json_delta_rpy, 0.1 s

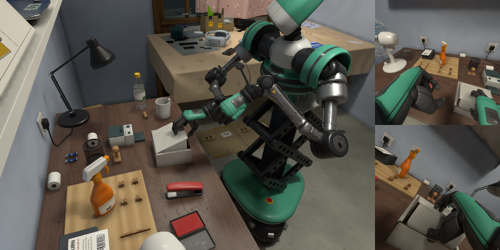R 590 -7 113, 50 -5 -86, 85 -19 50, 48, tips 15 16 125, 24 78 125, 7 79 125, -10 40 66, -21 39 60. L 526 144 276, 30 -52 -80, -90 -43 -5, 10, tips 15 -29 124, 15 -64 126, 7 -43 74, -10 -40 66, -22 -39 60. Base. Camera 966 831 821, -35 -73 -58, -90 43 0

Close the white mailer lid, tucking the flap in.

{"right": {"position": {"x": -3.6, "y": 0.7, "z": -0.9}, "grip": 0.44}, "left": {"position": {"x": -0.3, "y": 3.9, "z": -2.2}, "rotation": {"roll": 0.5, "pitch": 0.1, "yaw": -1.7}}}
